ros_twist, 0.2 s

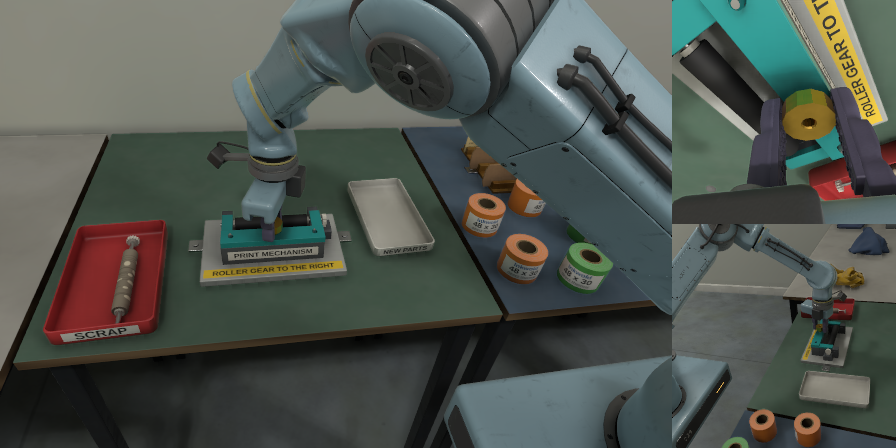R 464 402 76, 0 0 -100, -94 35 0, 28. Camera -63 432 510, 75 -18 -64, -18 -98 7

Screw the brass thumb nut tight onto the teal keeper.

twist: {linear: {x: -0.017, y: -0.022, z: 0.000}, angular: {x: -0.01, y: 0.02, z: -2.09}}
gripper: {position: 0.018}
